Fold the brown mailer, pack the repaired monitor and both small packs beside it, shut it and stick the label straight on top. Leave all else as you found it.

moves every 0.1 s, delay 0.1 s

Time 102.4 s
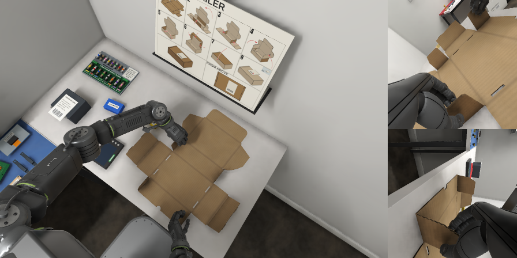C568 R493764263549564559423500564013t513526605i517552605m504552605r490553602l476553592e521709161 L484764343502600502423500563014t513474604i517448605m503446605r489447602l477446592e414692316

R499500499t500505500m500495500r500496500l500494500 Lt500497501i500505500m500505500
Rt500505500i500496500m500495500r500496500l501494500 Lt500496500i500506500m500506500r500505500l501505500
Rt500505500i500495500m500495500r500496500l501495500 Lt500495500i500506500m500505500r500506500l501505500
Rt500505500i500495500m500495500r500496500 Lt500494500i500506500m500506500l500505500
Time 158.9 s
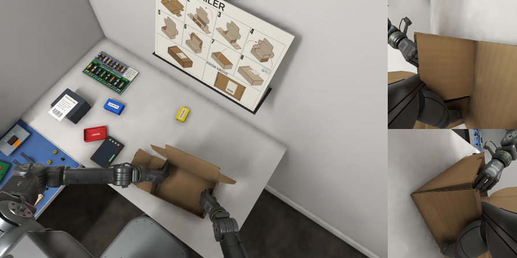C568 R520771285529581551411503546011t512525605i518548606m503548605r489546603l477546592e540698190 L469771313533572561415495552000t513468605i518456606m503456605r490457602l476458592e368709293

R502496498507495500500i500494500m500495500
R502496498m500495500
R501497498504497500500t500508498i499497498m500499499r501499500l500497500
Rt502521492i499491495m501497497r501498500
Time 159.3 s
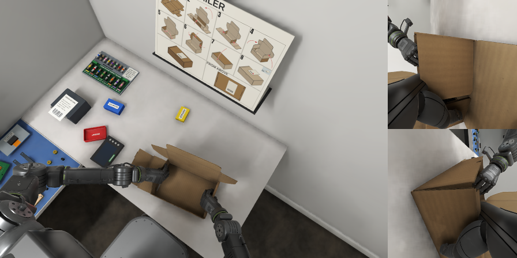C568 R520770285527578556409501542007t513525605i518544606m503545606r489546602l476544592e542696190 L469771313533572561415495553000t512468605i518457605m503456605r490456603l476458593e368709293

Rt503532486i498485492m501494496r501497499l501497499 Ll502503499
Rt504534483i499483491m501492495r500496498
Rm500492496l501497499
R498500496501503500500l501497499 L502503503500503500500
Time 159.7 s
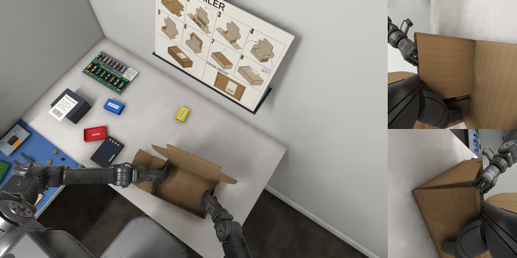C568 R521770285527578557409501542004t513528604i517544605m504544604r489545602l477544592e542696190 L469771313534572561415495553000t512468605i518457605m503456605r490456603l476458593e368709293

R495500492501508500500i499483492 L507503509500509500500
R493499489501514501500l502496498 L512503515500515500500
R491499488502517501500 L516503519500518500500
R494499489502517500500 L513502521500516500500
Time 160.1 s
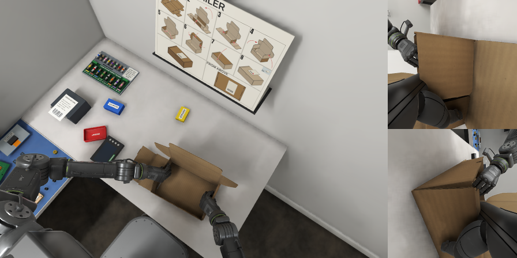C568 R519770282533578553415501552003t513527604i518543605m503544604r489544601l477543592e538701184 L474771315542572556423495564000t513467604i518456606m503457605r490457602l477460592e373703304

R498500492502512500500 L507502517
Rt503533483i498484492m501494497l501498499 Lt502488496l499500500
R500500497
hold
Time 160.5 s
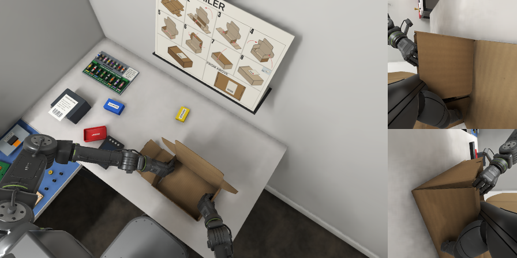C568 R519770280539578549421501561003t513528604i518544605m504544605r489544601l477543592e532706178 L476771319546572552429495570000t513468605i518456605m503456605r490456603l476458593e378697312

Lr500502499l501502499
hold
R499500499501500500500
Re489508494
Re480515491
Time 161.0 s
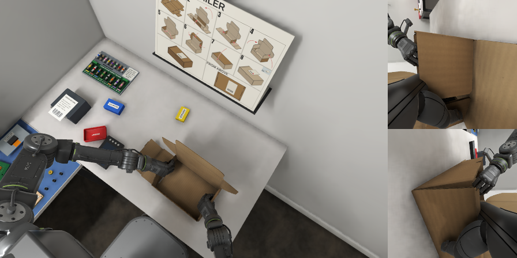C568 R519770280539578549421502561003t513528604i517544605m504544605r489544601l477543592e531706178 L476771319546572552429494570000t513468605i518457605m503456605r489456602l477458592e378696312

Re473519489
Re469521490
Re472518492
hold
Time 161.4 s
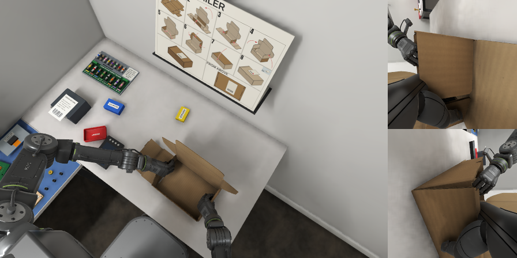C568 R519770280539578549421501561003t513528604i517544605m504544605r489544601l477543592e522713175 L476771319546572552429494570000t513468605i518457605m503456605r489456602l477458592e378696312

hold
hold
hold
Lt503486495i499504498
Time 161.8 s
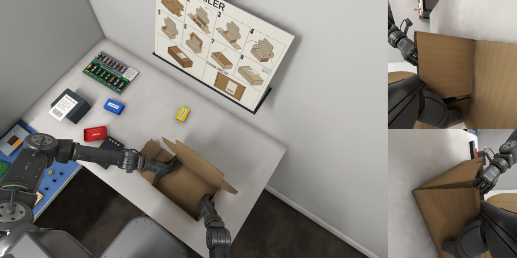C568 R519770280539578549421502561003t513528604i517544605m504544605r489544601l477543592e520714175 L476771319546572552429495570000t513468605i518457605m503456605r489456602l476458592e378696312

hold
R500501499t502528487i499486493m500495497 L500502500499500500500
R501504498t501523491i499489495m500496498r501498499 L501502500496500502500
R501507498500499500500t500519493i499491496m500497499r501499500 L502502500493500505500
Rt500517494i500492497m500498499 L503502500491500506500
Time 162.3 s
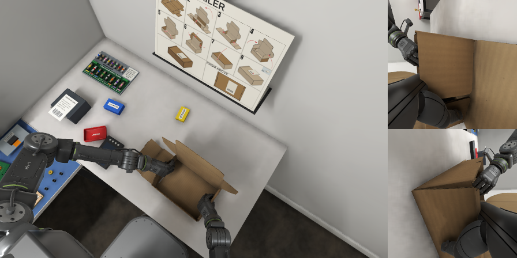C568 R519770280539578549421502561004t513528604i517544605m503544605r489545601l476543592e520714175 L476771319546573550430495571000t512468605i517456605m503456605r489456602l476458592e380694315

Rt500516495i500493497r500499500 L503502501491500507500
R502506498t501514495m500498499l502498499
Rt501514496i499494498
Rt501513496i500494498m500499500
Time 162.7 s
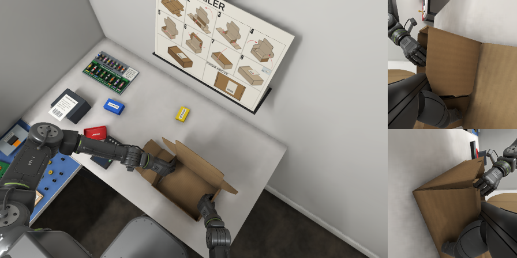C568 R519771280539579548421502561005t511527604i517544605m503545605r490545602l476543592e520714175 L476771319541580544430497571000t513467604i517456605m503456605r489457602l477458592e386688320

Rt502513496m500498499l501500500
hold
Lt504487495l499502499
Rt502512497
hold
Le497505496
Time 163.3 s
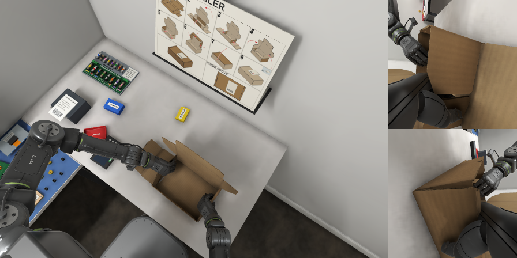C568 R519771280539579548421502561005t512527605i518545606m503545605r490545602l476544592e520714175 L476771319541580544430497572000t513467604i517456605m503456605r489457602l476458592e386688320

Le494510493
Le490515488
Le488520484
Le486524479
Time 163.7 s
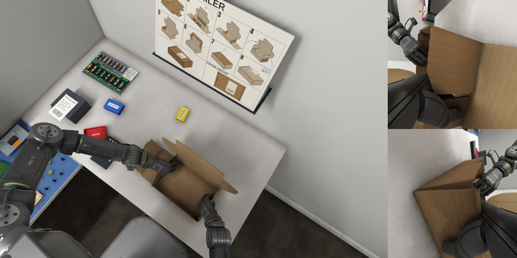C568 R519771280539579548421502561005t512527605i518545606m503545605r490545602l476544592e520714175 L477771319541580544430497572000t513467604i517456605m503456605r489457602l476458592e383692317

Le486528475
L500502500e487531470
Le489533466
Lt502487495m501504498l500501500e492534462
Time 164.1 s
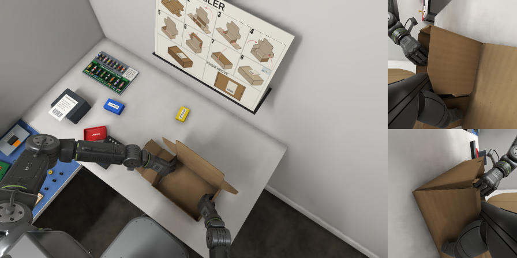C568 R519771280539579548421502561005t512527605i518544606m503545605r490545602l476544592e520714175 L477771318541580543430497572000t513467604i517455605m503456605r489457602l476458592e379701308

Le495535458
L499502501e499533458
Le501524468
hold
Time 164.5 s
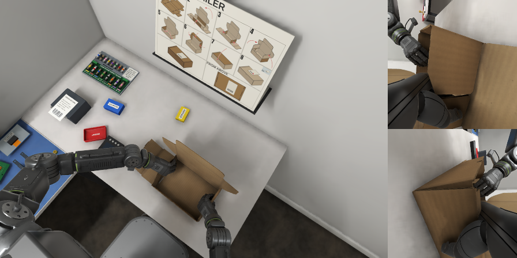C568 R519771280539579548421502561005t512527605i518544606m503545605r490545602l476544592e520714175 L477771318541580543430497572000t513467604i517455605m504456605r489457602l476458592e378711296

L499502501
hold
hold
hold
